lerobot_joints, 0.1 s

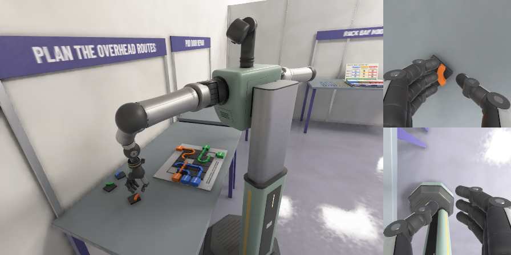R joints 102 98 -118 130 -82 -12 -110, 278 -457 964, -4 -4 -100, -62 -78 5, 26, tips 0 -23 145, 23 21 146, 0 21 146, -23 21 146. L joints 80 107 -116 114 -54 -12 133, 236 559 882, 3 3 -100, -76 -65 -4, 26, tips 0 23 145, 23 -21 146, 0 -21 146, -23 -21 147. Torso joints 837. Base. Camera -557 706 1550, 77 -48 -41, -55 -83 -6
{"right_j1.pos": 102.1, "right_j2.pos": 98.2, "right_j3.pos": -117.9, "right_j4.pos": 129.9, "right_j5.pos": -81.7, "right_j6.pos": -12.4, "right_j7.pos": -109.9, "right_grip.pos": 21, "right_thumb_x.pos": 0.0, "right_thumb_y.pos": -22.9, "right_thumb_z.pos": 145.0, "right_index_x.pos": 23.0, "right_index_y.pos": 21.2, "right_index_z.pos": 146.2, "right_middle_x.pos": 0.0, "right_middle_y.pos": 20.7, "right_middle_z.pos": 146.5, "right_ring_x.pos": -23.0, "right_ring_y.pos": 20.8, "right_ring_z.pos": 146.1, "left_j1.pos": 80.0, "left_j2.pos": 107.1, "left_j3.pos": -115.7, "left_j4.pos": 113.8, "left_j5.pos": -54.3, "left_j6.pos": -12.5, "left_j7.pos": 133.3, "left_grip.pos": 21, "left_thumb_x.pos": 0.0, "left_thumb_y.pos": 22.6, "left_thumb_z.pos": 144.9, "left_index_x.pos": 23.0, "left_index_y.pos": -20.7, "left_index_z.pos": 146.4, "left_middle_x.pos": 0.0, "left_middle_y.pos": -21.4, "left_middle_z.pos": 146.5, "left_ring_x.pos": -23.0, "left_ring_y.pos": -21.4, "left_ring_z.pos": 146.5, "t1.pos": 836.9, "forward.pos": 0.0, "left.pos": 0.0, "turn_left.pos": 0.0}

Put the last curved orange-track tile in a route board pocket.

{"right_j1.pos": 102.0, "right_j2.pos": 98.2, "right_j3.pos": -118.0, "right_j4.pos": 129.9, "right_j5.pos": -81.6, "right_j6.pos": -12.5, "right_j7.pos": -110.0, "right_grip.pos": 21, "right_thumb_x.pos": 0.0, "right_thumb_y.pos": -22.8, "right_thumb_z.pos": 145.0, "right_index_x.pos": 23.0, "right_index_y.pos": 21.3, "right_index_z.pos": 146.2, "right_middle_x.pos": 0.0, "right_middle_y.pos": 20.6, "right_middle_z.pos": 146.5, "right_ring_x.pos": -23.0, "right_ring_y.pos": 20.9, "right_ring_z.pos": 146.1, "left_j1.pos": 80.8, "left_j2.pos": 106.5, "left_j3.pos": -117.1, "left_j4.pos": 109.9, "left_j5.pos": -53.7, "left_j6.pos": -11.3, "left_j7.pos": 136.1, "left_grip.pos": 21, "left_thumb_x.pos": 0.0, "left_thumb_y.pos": 22.5, "left_thumb_z.pos": 145.0, "left_index_x.pos": 23.0, "left_index_y.pos": -20.6, "left_index_z.pos": 145.7, "left_middle_x.pos": 0.0, "left_middle_y.pos": -21.5, "left_middle_z.pos": 146.4, "left_ring_x.pos": -23.0, "left_ring_y.pos": -21.9, "left_ring_z.pos": 145.9, "t1.pos": 837.1, "forward.pos": 0.0, "left.pos": 0.0, "turn_left.pos": 0.0}
